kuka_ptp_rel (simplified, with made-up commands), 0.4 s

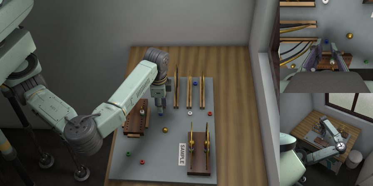R joints 28 97 -84 110 -81 93 -117, 637 216 71, 0 0 -100, 33 -94 0, 25. Torso joints 554. Base. Camera 1046 -574 1126, -36 57 -74, 90 43 -10

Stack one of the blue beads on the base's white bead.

PTP_REL {A1 0.00, A2 -0.17, A3 -0.24, A4 -0.09, A5 -0.23, A6 -0.15, A7 -0.13}
